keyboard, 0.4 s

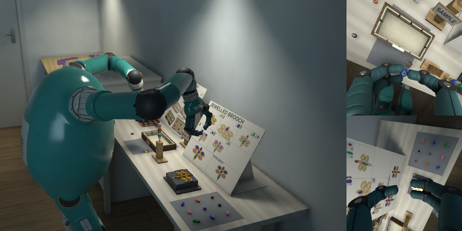R 123 577 1409, 33 94 6, -71 29 -65, 22, tips 0 -20 130, 12 19 131, -12 19 130. L -137 702 1832, 18 98 3, 75 -12 -65, 7, tips 0 14 129, 12 -10 131, -12 -10 130. Base. Camera 846, 1 34 94, 100 -2 0

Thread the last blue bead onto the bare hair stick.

L> d40 r50 s63 k2 l1 x1
